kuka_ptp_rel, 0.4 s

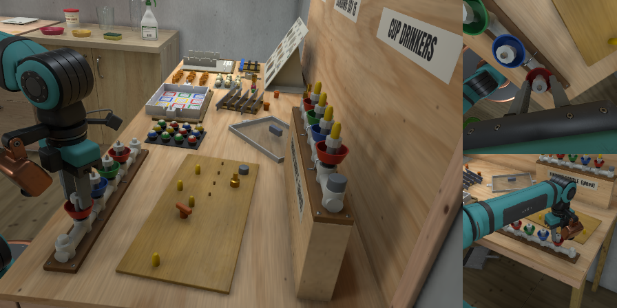R joints 16 -20 118 0 82 105, 435 -109 94, -1 0 -100, 86 -52 0, 35. Camera 729 -625 496, -3 88 -48, 100 6 6

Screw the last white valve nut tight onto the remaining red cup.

PTP_REL {A1 0.00, A2 -0.15, A3 0.12, A4 0.09, A5 -0.42, A6 -47.81}
